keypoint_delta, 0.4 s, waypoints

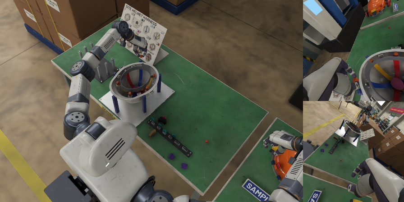R 516 1019 440, 0 100 0, -60 0 80, 11, tips 15 28 125, 16 65 125, 6 44 74, -10 41 66, -22 39 59. L -63 1076 1064, 1 100 0, -100 1 -1, 3, tips 16 -33 124, 16 -58 125, 7 -44 65, -10 -42 58, -22 -41 52. Base. Camera 2113, 0 83 56, 100 0 0

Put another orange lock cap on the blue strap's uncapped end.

R500500500502500497497500504t500500500i500501500m500500500r500500500l500500500 L499567502504500501495500500t501494498i501505498m500500501r500500501l500500500 B500500500
